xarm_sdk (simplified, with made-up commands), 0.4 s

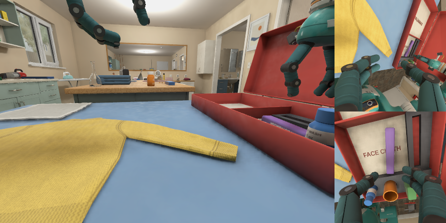R 429 -357 118, 0 0 -100, -12 -99 0, 52, tips 0 -35 146, 12 34 146, -12 34 147. L 447 19 226, 7 -59 -80, 24 -77 59, 46, tips 0 32 146, 12 -31 147, -12 -31 147. Base. Head -8 15. Camera 186 -13 145, 96 -14 -26, -14 -99 0
right.set_servo_cartesian([429.4, -356.8, 117.8, 179.7, 0.2, -7.1])
right.set_gripper_position(349)
right.move_thumb(0.0, -34.8, 145.7)
right.move_index(11.5, 34.1, 146.3)
right.move_middle(-11.5, 33.9, 147.0)
left.set_servo_cartesian([447.1, 19.1, 226.4, 143.6, 4.9, 13.5])
left.set_gripper_position(310)
left.move_thumb(0.0, 32.3, 145.9)
left.move_index(11.5, -31.0, 146.9)
left.move_middle(-11.5, -30.7, 146.7)
base.move(0.0, 0.0, 0.0)
head.move(-8.1, 14.9)

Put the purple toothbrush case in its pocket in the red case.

right.set_servo_cartesian([422.8, -354.3, 109.8, 179.7, 0.2, -9.0])
right.set_gripper_position(350)
right.move_thumb(0.0, -35.1, 145.7)
right.move_index(11.5, 33.5, 146.9)
right.move_middle(-11.5, 34.3, 147.0)
left.set_servo_cartesian([463.5, 56.4, 235.4, 137.0, 1.7, 2.4])
left.set_gripper_position(314)
left.move_thumb(0.0, 32.4, 145.8)
left.move_index(11.5, -31.1, 146.8)
left.move_middle(-11.5, -30.8, 146.7)
base.move(0.0, 0.1, 0.0)
